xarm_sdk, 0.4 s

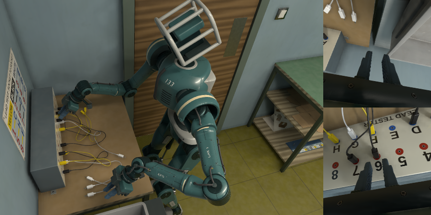R 605 -174 168, 66 0 -75, 0 100 0, 22. L 453 317 161, 67 -1 -74, 1 100 0, 22. Base. Camera 482 843 1176, -28 -65 -70, -94 32 8
right.set_servo_cartesian([604.5, -174.1, 167.8, -180.0, 41.3, -180.0])
right.set_gripper_position(169)
left.set_servo_cartesian([453.1, 317.2, 161.2, -179.7, 42.4, 179.8])
left.set_gripper_position(169)
base.move(0.0, 0.0, 0.0)

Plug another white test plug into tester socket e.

right.set_servo_cartesian([560.8, -232.0, 201.9, -180.0, 41.3, -180.0])
left.set_servo_cartesian([464.6, 259.8, 129.6, -179.7, 42.4, 180.3])
base.move(0.2, 0.0, 0.0)
